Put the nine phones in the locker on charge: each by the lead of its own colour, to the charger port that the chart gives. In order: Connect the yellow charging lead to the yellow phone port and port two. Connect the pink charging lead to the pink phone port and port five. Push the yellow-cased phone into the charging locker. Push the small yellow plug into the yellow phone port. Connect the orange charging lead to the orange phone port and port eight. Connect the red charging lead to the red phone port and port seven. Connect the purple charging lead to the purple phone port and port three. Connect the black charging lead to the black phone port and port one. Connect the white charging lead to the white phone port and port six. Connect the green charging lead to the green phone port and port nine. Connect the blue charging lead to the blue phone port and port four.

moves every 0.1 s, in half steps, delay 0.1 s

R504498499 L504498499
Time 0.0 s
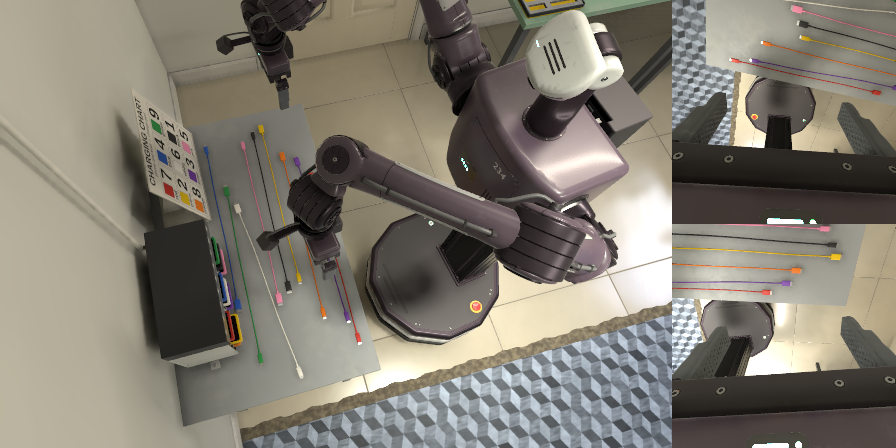C568 R473720418500600500459500591110e539646456 L499717322500600500459500591110e575646302

R504494499 L504494499
R502482498e495486495 L504484499e496488503
R502468498e495468495 L504470499e494472501
R504456499e495458495 L504458501e494462503
R506448501e497454492 L504448501e497458510
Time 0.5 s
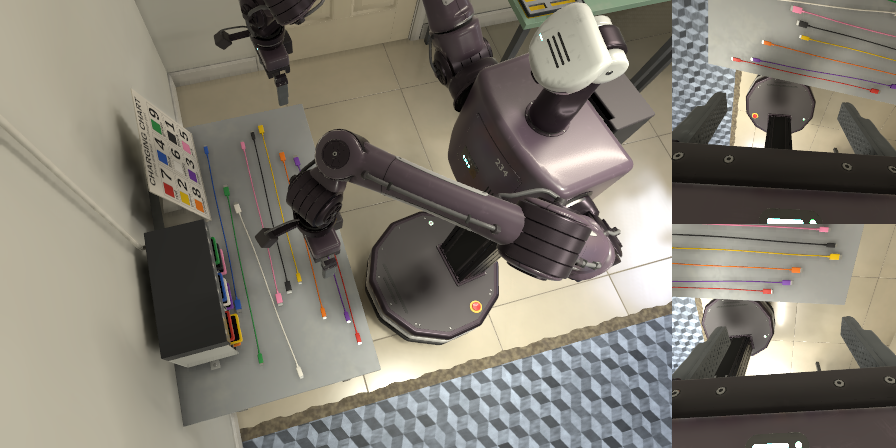C568 R473715417500600500459500591110e539642456 L499712322500600500459500591110e575642302

R504446501e497454490 L504446499e496458512
R504452499e495458491 L504454499e495460507
R502458498e495460495 L504460499e496462503
R502458498e495460495 L502460498e496462503
R504460499e495460495 L502460498e494462503
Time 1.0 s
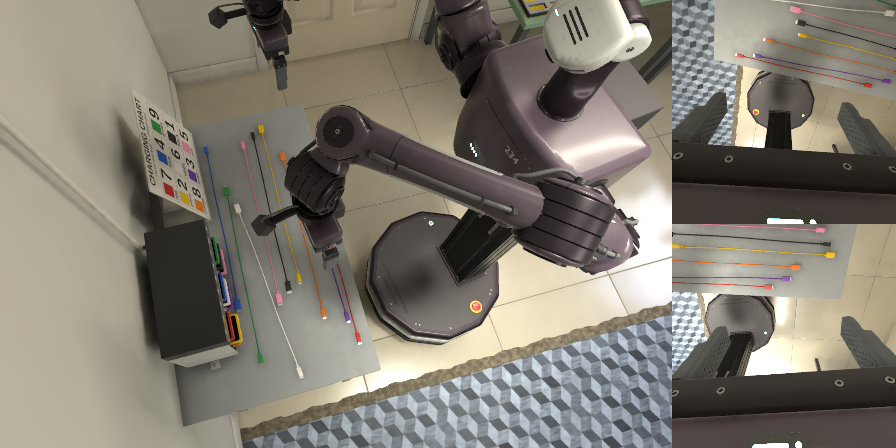C568 R473702418500600500459501591110e540630456 L499699322500600500459500591110e576630303

R504458499e495460495 L504458499e494462503
R504456501e495460495 L506458499e496462503
R504458501e495460495 L504460499e496464503
R504468499e492464499 L504468499e492466499
R504484499e490476499 L504484499e492478497
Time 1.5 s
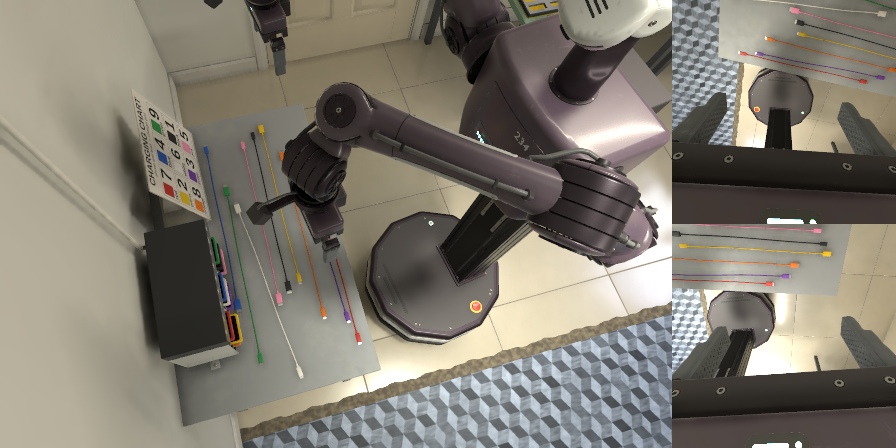C568 R473690418500600500459500591110e540616456 L499688322500600500459500591110e575616303

hold
R502498498
hold
hold
hold
B503496502
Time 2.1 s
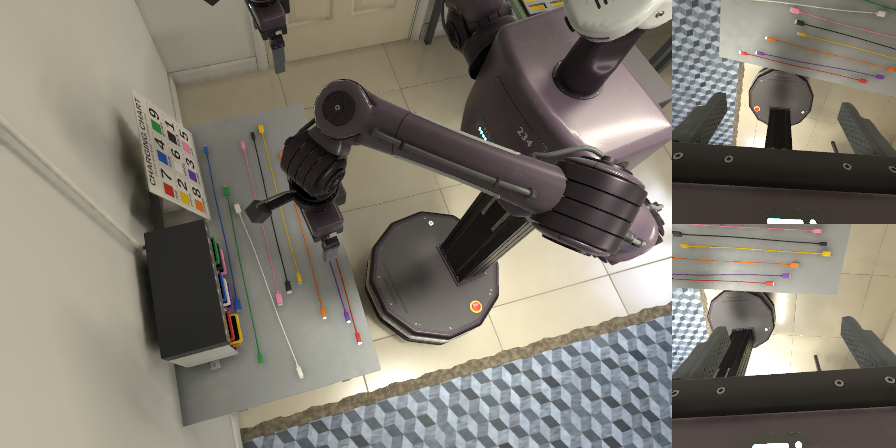C568 R473690418500600500459501591110e539615456 L499687322500600500459500591110e575615302

B512487508
B524476516
B532468521
B536465523
B534467522
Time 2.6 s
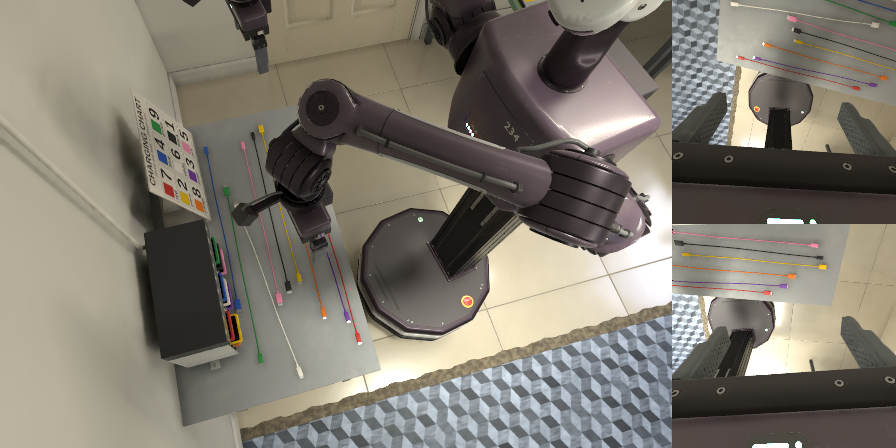C568 R461689415500600500455500589110e523615457 L492687321499600500455500589110e566616306

B527473518
B516483511
hold
hold
hold
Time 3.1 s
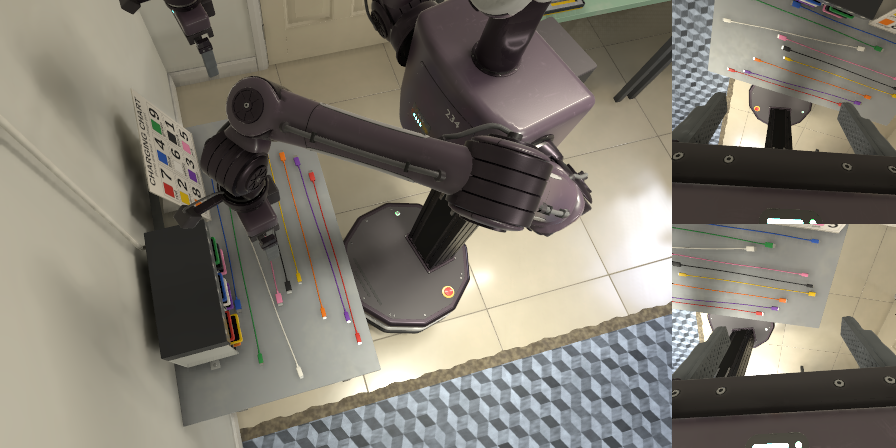C568 R441690414501600500450501587110e505615459 L477687321500600500450500587110e556615307

L498502500
hold
hold
hold
hold
